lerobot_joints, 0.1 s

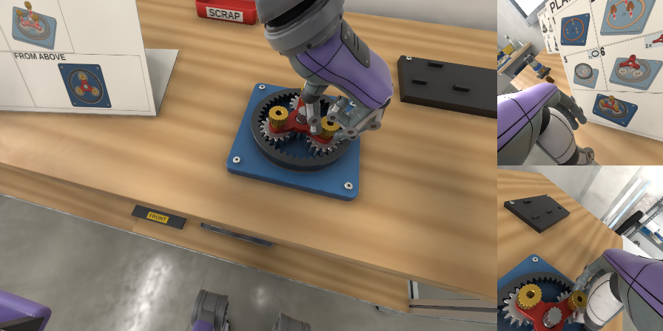R joints 165 3 -118 107 120 -96 172, 411 -34 65, 0 -1 -100, 6 -100 1, 16, tips 9 32 123, 24 64 125, 5 62 124, -10 43 55. L joints 133 120 -72 129 68 -96 62, 291 539 112, 0 0 -100, -50 -86 0, 36, tips 15 -21 124, 24 -72 125, 6 -72 125, -10 -40 66. Torso joints 278. Base. Head 15 60. Camera 188 18 303, 49 13 -86, 26 -96 0
{"right_j1.pos": 164.7, "right_j2.pos": 2.7, "right_j3.pos": -118.1, "right_j4.pos": 107.3, "right_j5.pos": 120.4, "right_j6.pos": -96.3, "right_j7.pos": 172.1, "right_grip.pos": 17, "right_thumb_x.pos": 8.7, "right_thumb_y.pos": 31.8, "right_thumb_z.pos": 123.2, "right_index_x.pos": 23.7, "right_index_y.pos": 63.7, "right_index_z.pos": 124.8, "right_middle_x.pos": 5.3, "right_middle_y.pos": 62.1, "right_middle_z.pos": 124.4, "right_ring_x.pos": -9.8, "right_ring_y.pos": 43.0, "right_ring_z.pos": 55.3, "left_j1.pos": 133.3, "left_j2.pos": 120.0, "left_j3.pos": -72.2, "left_j4.pos": 128.8, "left_j5.pos": 68.0, "left_j6.pos": -96.0, "left_j7.pos": 61.7, "left_grip.pos": 38, "left_thumb_x.pos": 15.0, "left_thumb_y.pos": -21.2, "left_thumb_z.pos": 123.9, "left_index_x.pos": 24.0, "left_index_y.pos": -72.3, "left_index_z.pos": 125.2, "left_middle_x.pos": 6.4, "left_middle_y.pos": -72.1, "left_middle_z.pos": 125.3, "left_ring_x.pos": -9.9, "left_ring_y.pos": -40.1, "left_ring_z.pos": 65.7, "t1.pos": 277.8, "forward.pos": 0.0, "left.pos": 0.0, "turn_left.pos": 0.0, "pan.pos": 15.3, "tilt.pos": 59.8}

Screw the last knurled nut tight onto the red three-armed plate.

{"right_j1.pos": 164.9, "right_j2.pos": 2.9, "right_j3.pos": -118.0, "right_j4.pos": 107.6, "right_j5.pos": 120.1, "right_j6.pos": -96.2, "right_j7.pos": 172.3, "right_grip.pos": 17, "right_thumb_x.pos": 8.8, "right_thumb_y.pos": 31.0, "right_thumb_z.pos": 123.1, "right_index_x.pos": 24.9, "right_index_y.pos": 64.2, "right_index_z.pos": 124.8, "right_middle_x.pos": 5.3, "right_middle_y.pos": 63.0, "right_middle_z.pos": 124.3, "right_ring_x.pos": -9.8, "right_ring_y.pos": 42.2, "right_ring_z.pos": 56.0, "left_j1.pos": 133.3, "left_j2.pos": 120.0, "left_j3.pos": -72.2, "left_j4.pos": 128.8, "left_j5.pos": 68.0, "left_j6.pos": -96.0, "left_j7.pos": 61.7, "left_grip.pos": 37, "left_thumb_x.pos": 14.9, "left_thumb_y.pos": -21.0, "left_thumb_z.pos": 123.9, "left_index_x.pos": 23.5, "left_index_y.pos": -72.9, "left_index_z.pos": 125.2, "left_middle_x.pos": 5.7, "left_middle_y.pos": -71.7, "left_middle_z.pos": 124.5, "left_ring_x.pos": -9.9, "left_ring_y.pos": -40.1, "left_ring_z.pos": 65.8, "t1.pos": 277.8, "forward.pos": 0.0, "left.pos": 0.0, "turn_left.pos": 0.0, "pan.pos": 15.3, "tilt.pos": 59.8}
